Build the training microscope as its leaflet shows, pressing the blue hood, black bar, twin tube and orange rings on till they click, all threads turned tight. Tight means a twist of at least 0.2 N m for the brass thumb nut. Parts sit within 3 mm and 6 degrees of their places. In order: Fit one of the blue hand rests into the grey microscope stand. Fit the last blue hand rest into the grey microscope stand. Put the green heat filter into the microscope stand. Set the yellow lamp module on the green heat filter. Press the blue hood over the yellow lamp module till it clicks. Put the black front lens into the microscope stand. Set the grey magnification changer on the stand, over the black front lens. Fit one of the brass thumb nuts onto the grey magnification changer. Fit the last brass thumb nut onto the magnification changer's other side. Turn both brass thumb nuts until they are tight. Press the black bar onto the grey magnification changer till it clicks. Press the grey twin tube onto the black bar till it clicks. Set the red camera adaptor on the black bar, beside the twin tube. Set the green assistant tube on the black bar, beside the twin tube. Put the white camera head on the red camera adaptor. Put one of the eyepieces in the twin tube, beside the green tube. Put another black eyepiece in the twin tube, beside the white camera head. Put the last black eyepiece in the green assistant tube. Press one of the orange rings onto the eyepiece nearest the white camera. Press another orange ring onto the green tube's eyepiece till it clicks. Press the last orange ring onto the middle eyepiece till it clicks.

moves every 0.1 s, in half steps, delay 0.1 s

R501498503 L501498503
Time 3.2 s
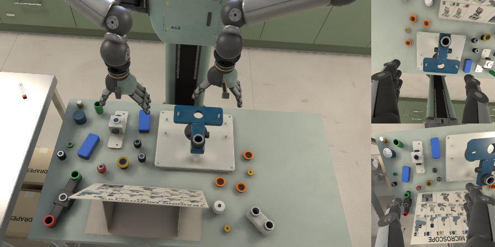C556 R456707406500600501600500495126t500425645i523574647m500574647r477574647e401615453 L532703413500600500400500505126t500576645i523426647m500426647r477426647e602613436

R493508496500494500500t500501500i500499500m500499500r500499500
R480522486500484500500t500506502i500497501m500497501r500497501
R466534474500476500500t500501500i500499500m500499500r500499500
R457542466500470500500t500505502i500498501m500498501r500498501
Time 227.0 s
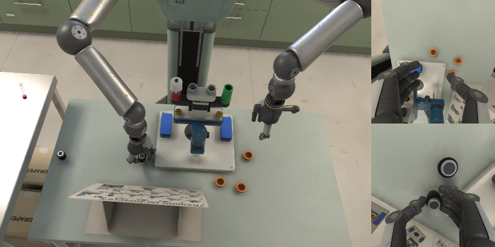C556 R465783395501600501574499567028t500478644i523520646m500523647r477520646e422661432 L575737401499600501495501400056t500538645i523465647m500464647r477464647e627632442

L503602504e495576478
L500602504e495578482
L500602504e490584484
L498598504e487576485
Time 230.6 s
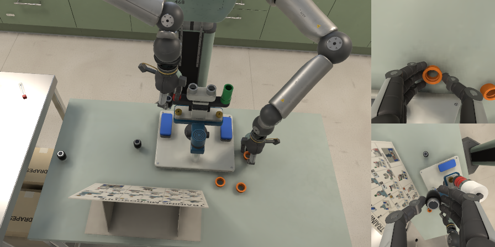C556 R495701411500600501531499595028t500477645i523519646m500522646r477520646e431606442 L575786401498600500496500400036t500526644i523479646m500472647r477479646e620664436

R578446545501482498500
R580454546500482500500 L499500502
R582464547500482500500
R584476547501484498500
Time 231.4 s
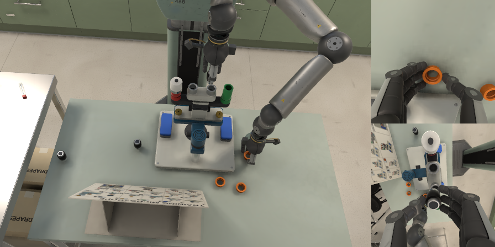C556 R529694428499600502506498600028t500477645i523519646m500523646r477520646e458601442 L576786401498600500496500400036t500526644i523479646m500472647r477479646e620665435

R502532505
R496512503 Lm500508498
hold
hold
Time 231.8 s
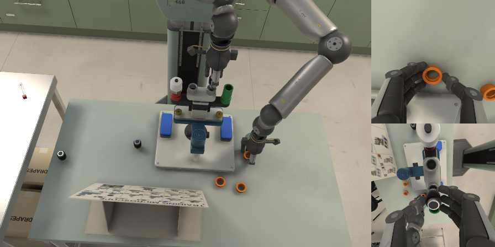C556 R529699428500600502505498600028t500477645i523519646m500523646r477520646e459603441 L575786401498600500496500400036t500526645i523479646m500472647r477479646e620665435

hold
R495502502496498498500
R492506503493498496500
R494508504
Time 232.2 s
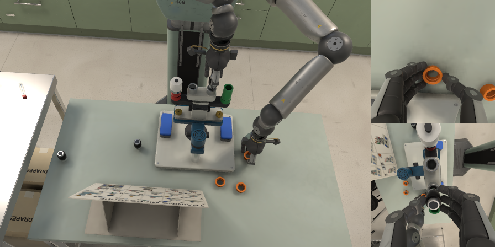C556 R529700428501600500504500600028t500477645i523519646m500523646r477520646e457603441 L576786401498600500496500400036t500526645i523479646m500473647r477479646e620665436

R496508503
R499510502
R499508502
R499506502
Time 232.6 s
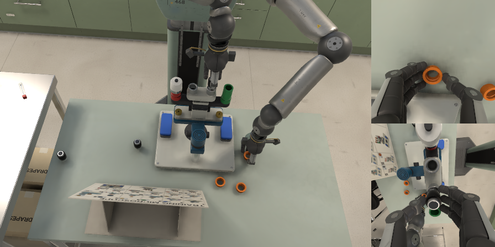C556 R529702429502600499504501600028t500477645i523519646m500523646r477520646e457604440 L576787401498600500496500400036t500526645i523479646m500473647r477479646e620665436

R498506504
hold
R497502501
hold
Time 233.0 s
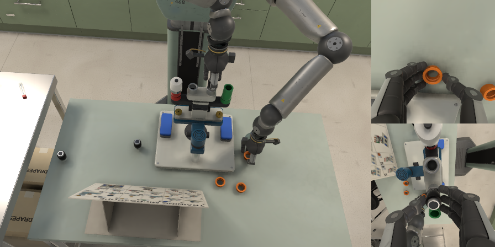C556 R529703429502600499504501600028t500477645i523519646m500523646r477520646e458605440 L576786401498600500496500400036t500526645i523479646m500473647r477479646e620665436

hold
R498498504
hold
hold
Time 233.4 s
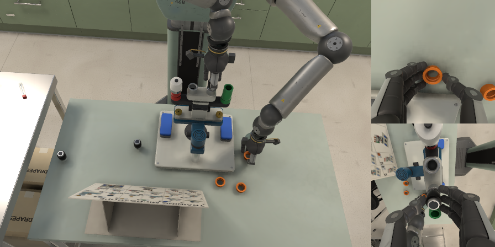C556 R529703429502600499504501600028t500477645i523519646m500523646r477520646e458605439 L576786401498600500496500400036t500526645i523479646m500473647r477479646e620665436

hold
R497512501
R497522501m500496499
R498516504t500501500m500499500
Rt500499500m500501500
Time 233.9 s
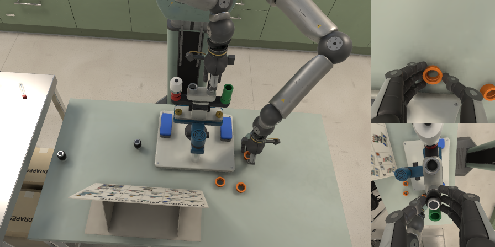C556 R529706429502600499504500600028t500477645i523519646m500523646r477520646e458607438 L576786401498600500496500400036t500526645i523479646m500473647r477479646e620665436

Ri500501500r500501500
Rt500499500i500502500m500501500r500502500
Rt500499500m500501500
Rt500496500i500504500m500503500r500504500
Rt500493500i500508500m500507500r500507500
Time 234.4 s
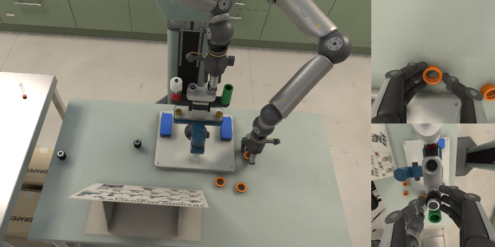C556 R529706429502600499504501600031t500476645i523521646m500524647r477522646e458607438 L576786401498600500496500400036t500526645i523479646m500473647r477479646e620665436

Rt500493500i500508501r500508501
Ri500506501m500504500
Rt500497500i500504501
Ri500502500r500502500
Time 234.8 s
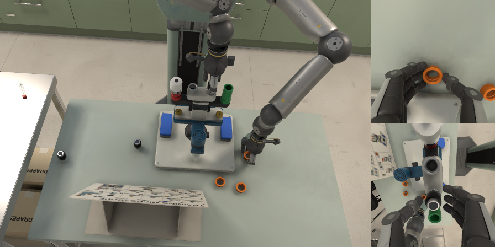C556 R529706429502600499504501600044t500469645i523530647m500531647r477529647e458607438 L576786401498600500496500400036t500526645i523479646m500473647r477479646e620665436

R497494501
R497470501t500499500
R495442502500498500500t500498500i500502500m500501500r500502500
R480428499500494500500t500497500m500502500r500502500
